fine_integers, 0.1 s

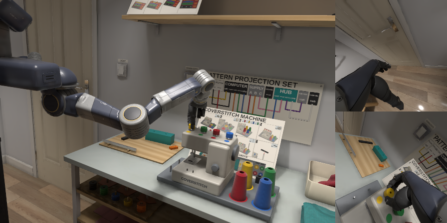R 396 -630 250, 0 0 -100, 94 34 0, 21, tips 15 29 124, 24 65 125, 6 66 125, -10 40 58, -21 40 53. L 488 270 251, 0 0 -100, -86 -50 0, 96, tips 15 12 123, 21 -106 124, 4 -106 125, -13 -107 122, -28 -104 102. Base. Camera -634 -875 579, 91 32 -25, 35 -94 6
39634,-62982,25038,-18086,-25679,-20,2131,1535,2936,12370,2415,6539,12504,577,6597,12502,-951,4000,5833,-2113,3990,5282,48841,26962,25135,-27226,15671,-5,9600,1506,1200,12308,2111,-10565,12424,396,-10619,12530,-1255,-10690,12154,-2815,-10438,10222,0,0,0

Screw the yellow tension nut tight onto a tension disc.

39614,-63048,25032,-21073,-23275,-19,567,1541,4644,11866,2246,5499,12188,563,5651,12164,-958,4095,5683,-2113,4090,5182,48845,26964,25131,-27221,15669,-7,9600,1504,1197,12309,2112,-10564,12424,395,-10617,12531,-1257,-10692,12153,-2816,-10436,10223,3,2,1
